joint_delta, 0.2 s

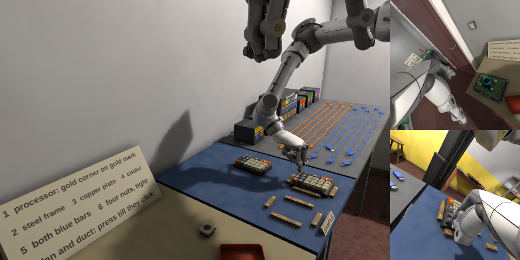R joints 8 85 -51 108 129 -60 -117, 267 -424 42, -8 21 -97, -33 92 23, 0, tips 22 47 87, 19 51 134, 7 47 81, -11 43 71. L joints 98 46 -63 85 -109 88 -121, 672 49 520, 0 0 -100, -100 0 0, 104, tips 9 10 133, 25 -112 135, 6 -113 135, -11 -113 131. Torso joints 862. Base. Camera 874 288 542, -28 -89 -36, -95 32 -4

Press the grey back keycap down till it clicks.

R490517503538496526512500t500500500i500501501m500500500r500500500 L502503501503502502501500 T499 B500500500
